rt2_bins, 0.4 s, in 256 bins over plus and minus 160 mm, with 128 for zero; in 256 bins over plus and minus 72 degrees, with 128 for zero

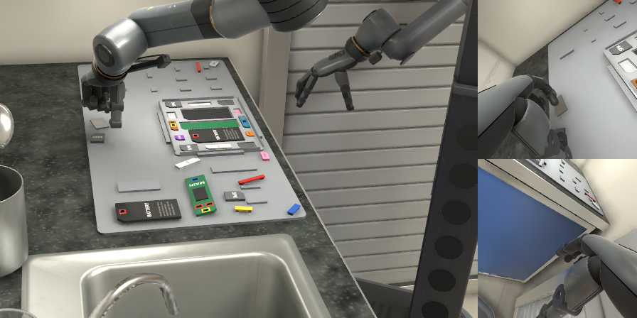R 230 -140 767, 0 0 -100, 98 17 0, 96, tips 17 -13 122, 29 106 123, 6 107 125, -18 107 121. L 566 323 858, 2 0 -100, -73 68 -1, 28, tips 17 -16 108, 27 -77 109, 6 -44 75, -13 -40 66. Camera -101 1579 1546, 26 -84 -48, -94 -32 5

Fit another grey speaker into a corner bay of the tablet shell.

0 128 128 128 128 128 128 0 128 128 128 128 128 128 128 128 128 128 128 128 136 148 118 129 130 106 180 128 128 128 128 128 128 128 128 128 128 128 128
